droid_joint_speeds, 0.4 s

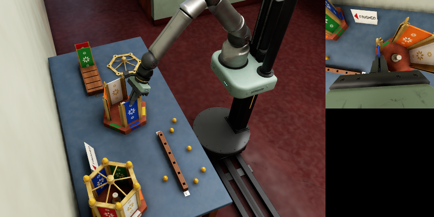R joints -12 33 -1 100 4 16 -4, 665 129 186, 49 11 -87, 22 -98 0, 3. Torso joints 514. Camera 852 1023 1202, -23 -60 -76, -93 36 0

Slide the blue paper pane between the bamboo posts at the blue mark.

[0.01, 0.03, 0.01, 0.01, 0.00, -0.03, 0.00, 1.00, 0.000]
